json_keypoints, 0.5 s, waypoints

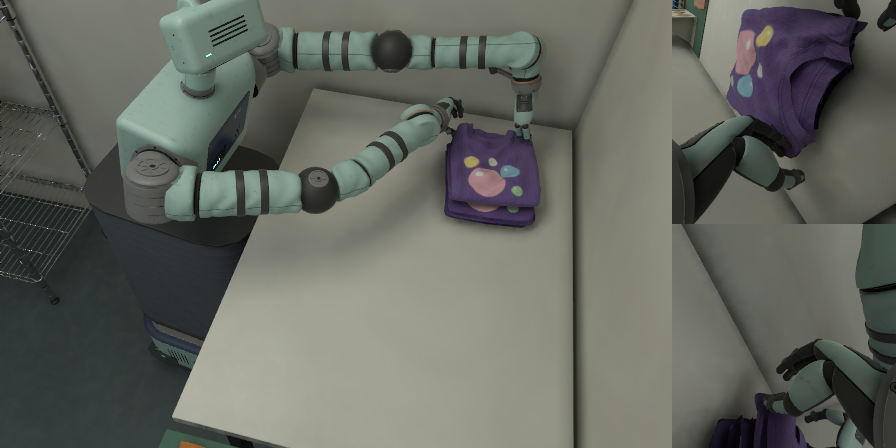R 578 319 75, 42 40 -81, -6 91 42, 31, tips 12 18 105, 18 61 106, 3 61 106. L 743 358 80, 27 44 -86, -19 90 40, 29, tips 13 -19 105, 18 -61 106, 3 -60 105. Base. Camera 676 -770 1018, -22 58 -79, 94 35 0
{"right": {"points": [527.4, 271.2, 172.4, 579.5, 296.1, 64.1, 576.5, 342.6, 85.5], "thumb": [12.5, 17.5, 104.6], "index": [18.1, 61.2, 105.5], "middle": [3.3, 61.4, 105.7]}, "left": {"points": [709.8, 305.0, 183.1, 738.0, 379.9, 90.3, 747.3, 335.6, 70.6], "thumb": [12.8, -18.5, 104.8], "index": [18.1, -60.6, 105.7], "middle": [3.4, -60.4, 105.2]}, "base": [0.0, 0.0, 0.000]}

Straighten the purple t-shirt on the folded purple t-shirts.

{"right": {"points": [525.8, 276.0, 193.3, 578.0, 301.0, 85.1, 575.0, 347.6, 106.6], "thumb": [12.7, 17.9, 104.6], "index": [18.0, 60.3, 105.5], "middle": [3.3, 60.3, 105.7]}, "left": {"points": [708.8, 309.6, 200.6, 737.2, 384.8, 108.1, 746.6, 340.5, 88.2], "thumb": [12.5, -17.7, 104.8], "index": [18.0, -60.3, 105.7], "middle": [3.5, -59.4, 105.1]}, "base": [0.0, -0.2, 0.000]}
